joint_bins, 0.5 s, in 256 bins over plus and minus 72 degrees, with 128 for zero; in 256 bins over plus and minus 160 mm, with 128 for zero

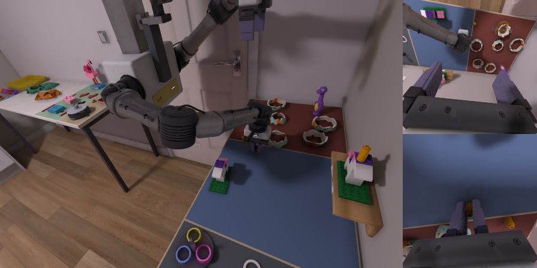R joints 94 22 -110 88 94 -72 -25, 558 -80 30, 0 0 -100, -100 0 0, 14. L joints 126 -2 -91 51 121 -111 55, 523 -45 467, 0 0 -100, 5 100 0, 94. Torso joints 312. Base. Camera 681 -679 601, -42 66 -62, 89 43 -15

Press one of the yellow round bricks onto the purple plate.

142 153 128 155 131 122 124 1 128 128 128 127 128 128 128 255 127 128 128 128
